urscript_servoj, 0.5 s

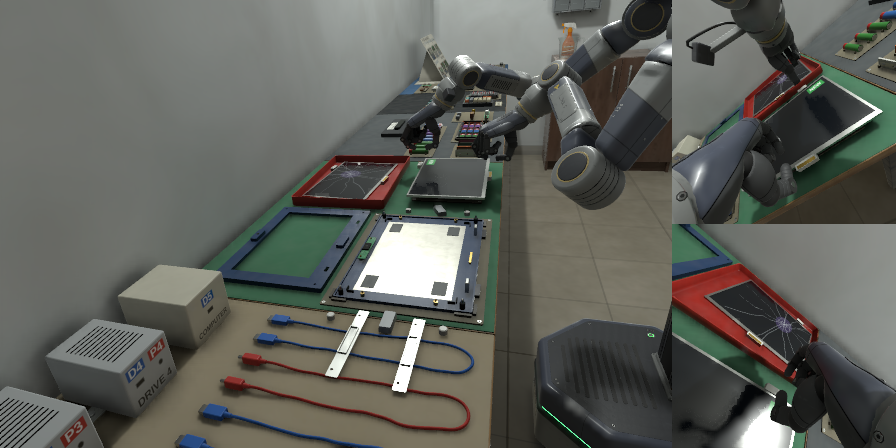R joints 16 52 -56 78 19 -79 40, 609 -80 70, 0 0 -100, 100 0 0, 12, tips 17 28 106, 17 66 107, 7 43 74, -10 40 66, -21 39 60. L joints 22 39 -83 114 0 -100 67, 416 12 69, 10 0 -99, -99 0 -10, 7, tips 18 -31 106, 18 -63 108, 7 -43 74, -10 -40 66, -22 -39 60. Torso joints 551. Base. Camera 390 1153 444, 34 -84 -42, -94 -33 -10
servoj([0.2869, 0.8998, -0.9767, 1.3575, 0.3282, -1.3754, 0.7022]) # right
rq_move(224) # right
set_thumb([0.017, 0.028, 0.106]) # right
set_index([0.017, 0.066, 0.107]) # right
set_middle([0.007, 0.043, 0.074]) # right
set_ring([-0.010, 0.040, 0.066]) # right
set_little([-0.021, 0.039, 0.060]) # right
servoj([0.3816, 0.6761, -1.4563, 1.9983, -0.0063, -1.7399, 1.1617]) # left
rq_move(237) # left
set_thumb([0.018, -0.031, 0.106]) # left
set_index([0.018, -0.063, 0.108]) # left
set_middle([0.007, -0.043, 0.074]) # left
set_ring([-0.010, -0.040, 0.066]) # left
set_little([-0.022, -0.039, 0.060]) # left
set_torso([0.551])
set_base([0.000, 0.000, 0.0000])

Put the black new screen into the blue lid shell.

servoj([0.2888, 0.8986, -0.9776, 1.3644, 0.3270, -1.3803, 0.7031]) # right
rq_move(222) # right
set_middle([0.007, 0.044, 0.074]) # right
servoj([0.3809, 0.6749, -1.4578, 2.0027, -0.0080, -1.7434, 1.1632]) # left
rq_move(236) # left
set_middle([0.007, -0.044, 0.074]) # left
set_ring([-0.010, -0.040, 0.065]) # left
set_little([-0.021, -0.039, 0.059]) # left
set_base([0.002, 0.001, 0.0002])
